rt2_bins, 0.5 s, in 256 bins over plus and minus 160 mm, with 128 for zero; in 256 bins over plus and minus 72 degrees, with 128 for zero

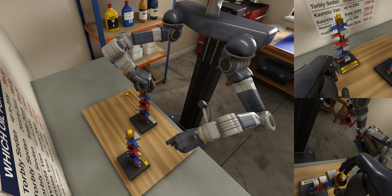R 459 8 290, 0 0 -100, -73 69 0, 38, tips 15 20 125, 24 73 125, 7 73 126, -10 41 66, -21 39 60. L 470 262 187, -8 -46 -88, -98 18 0, 23, tips 16 -20 106, 17 -73 107, 6 -44 74, -10 -41 66, -21 -39 60. Base. Camera 792 462 808, -43 -55 -72, -79 61 1

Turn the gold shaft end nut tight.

0 128 128 128 128 128 128 222 128 133 128 128 120 128 128 121 128 128 128 128 128 128 128 128 128 128 128 128 128 194 128 128 128 128 128 128 128 128 128 128 128 128 128 128 128 128 128 128
